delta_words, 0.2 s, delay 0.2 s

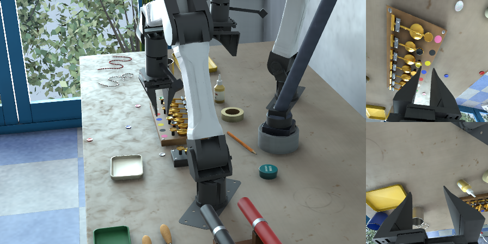R 132 590 1759, -6 100 -2, 17 -1 -98, 75. L -72 645 1429, -3 100 9, -95 0 -30, 26. Camera 705, -1 43 90, 100 3 0

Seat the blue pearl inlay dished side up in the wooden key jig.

R right 0 tipaway 0 L left 41 down 4 away 17 tipaway 9 ccw 6 tipleft 4
